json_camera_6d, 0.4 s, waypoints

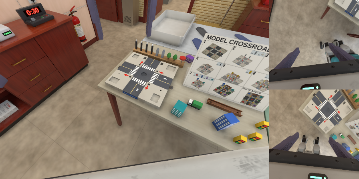R -28 -167 323, 0 60 80, 99 -10 8, 128. L -365 -12 236, 0 60 80, 99 -10 8, 128. Base. Camera 1344, 0 -60 -80
{"right": {"position": [-0.028, -0.167, 0.323], "rotation": [-0.128, -0.793, 0.596, 0.992, -0.101, 0.078], "gripper": 0.128}, "left": {"position": [-0.365, -0.012, 0.236], "rotation": [-0.129, -0.792, 0.597, 0.992, -0.103, 0.078], "gripper": 0.128}, "base": [0.000, 0.000, 0.000]}

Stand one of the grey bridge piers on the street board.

{"right": {"position": [-0.028, -0.168, 0.324], "rotation": [-0.128, -0.790, 0.599, 0.992, -0.101, 0.078], "gripper": 0.128}, "left": {"position": [-0.365, -0.012, 0.236], "rotation": [-0.129, -0.790, 0.599, 0.992, -0.103, 0.078], "gripper": 0.128}, "base": [0.103, 0.002, 0.035]}
